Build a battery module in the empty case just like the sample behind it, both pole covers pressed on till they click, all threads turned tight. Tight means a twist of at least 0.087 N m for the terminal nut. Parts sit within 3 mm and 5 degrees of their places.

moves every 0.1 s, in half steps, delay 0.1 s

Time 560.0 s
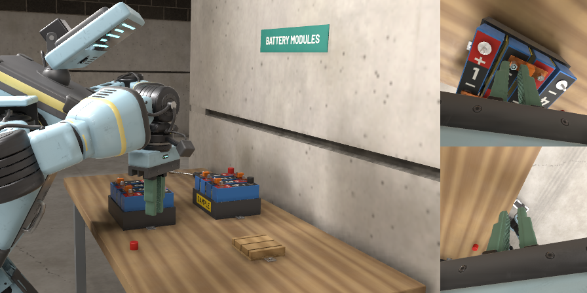C510 R469579490500600500454500411013e419546435 L451597634500600499571499430014e420532705

L500500500500382500500e498492499
L500502500500380500500
L500500500500380500500e498490499
L500500500500382500500
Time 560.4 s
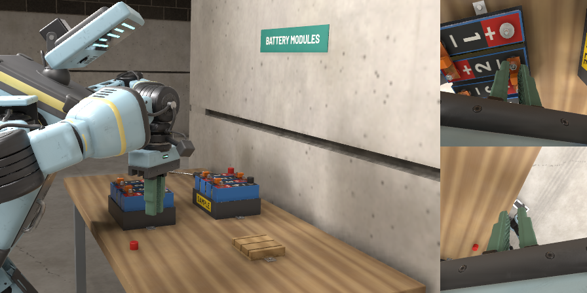C510 R469579490500600500454500411013e419545435 L451597634500600499599500512014e420530705

L500500500500382500500e498490499
L500500500499382502500
L500500500500382500500e500490496
L500500500502382501500
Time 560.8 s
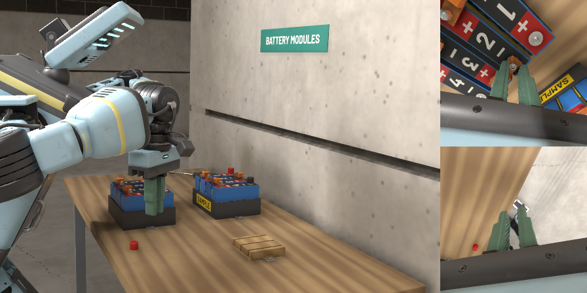C510 R469579490500600500454500411013e419545435 L451597634500600499553501585014e420528705

L500500500500382500500e500486493
L500500500500382500500
L500498500500382500500
L500498500500380500500e499490497
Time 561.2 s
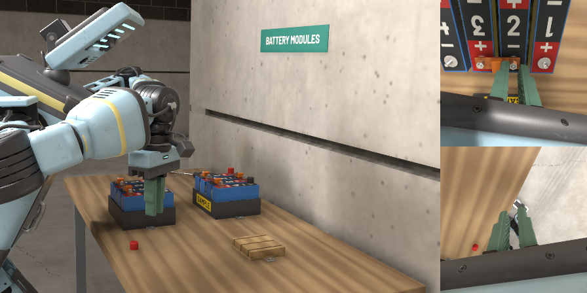C510 R469580490500600500454500411013e419546435 L451597634500600499468501595014e420526704

L500500500500382500500
L500500500500382500500e499484495
L500502500499384502500
L500510500499418502500
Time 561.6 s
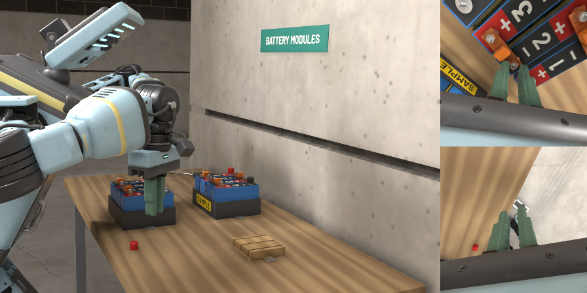C510 R469580490500600500454500411013e419546435 L451597634501600499406501534014e420523703

L500522500500464500500
L501520498
hold
hold
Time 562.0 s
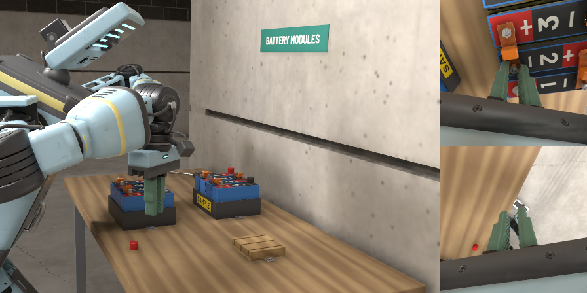C510 R469579490500600500454500411013e419546435 L451600634501600499400501497014e420524703

L499500502500500500486
hold
hold
hold
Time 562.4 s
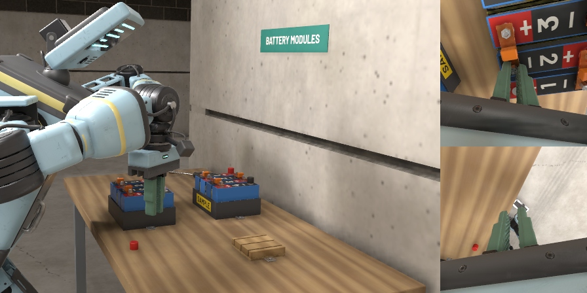C510 R469579490500600500454500411013e419546435 L451600634500600499400500497009e420524703

L500500500500502500500
L502500501500536500500
L502500501500582500500e501500498
L502500501500610500500
L502500501501620498500
